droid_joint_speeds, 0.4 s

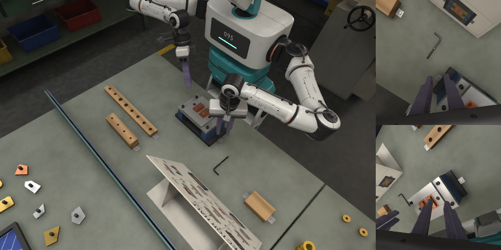R joints 100 37 -79 129 97 -77 -41, 343 -23 195, 15 37 -92, -68 -63 -36, 26. L joints 88 54 -75 120 97 -103 -70, 381 222 142, -1 0 -100, 70 -72 0, 26. Torso joints 360. Base. Camera 869 542 983, -39 -42 -82, -74 67 1

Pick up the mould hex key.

[-0.37, 0.22, 0.33, -0.41, 0.30, 0.29, -1.95, 0.80, -0.10, 0.17, 0.00, -0.21, -0.12, 0.04, -1.75, 0.80, 0.000, 0.000, 0.000, 0.000]
